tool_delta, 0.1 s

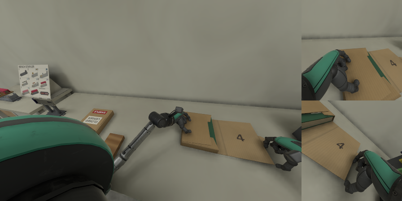R 460 475 203, 1 100 6, 21 -6 98, 42, tips 15 8 118, 13 86 118, 6 43 75, -10 40 66, -21 39 60. L 173 449 361, 69 69 -21, -30 1 -95, 41, tips 15 -8 117, 15 -86 118, 6 -44 75, -10 -40 66, -22 -39 60. Base. Camera 495, -5 59 81, 100 9 0

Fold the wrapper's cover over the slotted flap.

R507502494481504499501t500500500i504500500m500500500l500500500 L496500506500499500501t496501501i500500500m500500500l500500500 B500500500
